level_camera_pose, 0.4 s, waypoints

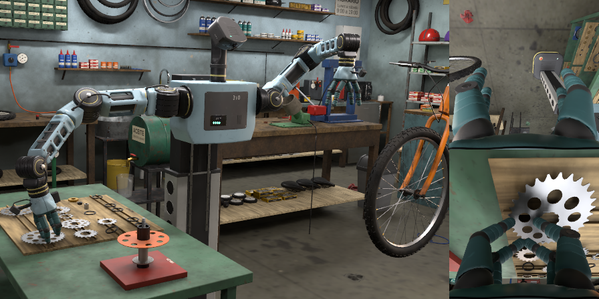R -506 555 1536, 20 97 14, -57 0 82, 26, tips 19 -21 131, 19 21 131, -19 6 127, -19 -6 126. L 453 151 1978, 0 100 0, -82 0 -57, 112, tips 19 66 131, 19 -66 131, -19 -66 131, -19 66 131. Base. Camera 595, 1 17 98, 100 -4 0
R373639634520597514443500582026t500500500i500500500m500500500r500500500 L613538745500600500418500443112t500500500i500500500m500500500r500500500 B500500500

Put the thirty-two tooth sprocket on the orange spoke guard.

R398616617529595512464499593012t500515495i500478491m500494497r500506497
